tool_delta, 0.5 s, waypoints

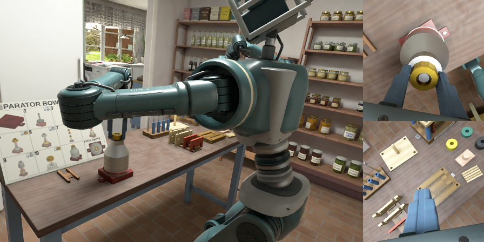R 215 104 1231, -20 82 54, 94 0 34, 0. L -200 307 788, -1 100 -2, 100 1 8, 36. Base. Camera 470, 3 28 96, 99 -10 0

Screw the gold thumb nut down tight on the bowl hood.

R500500501501500499504 L503502500500501628494 B499500500
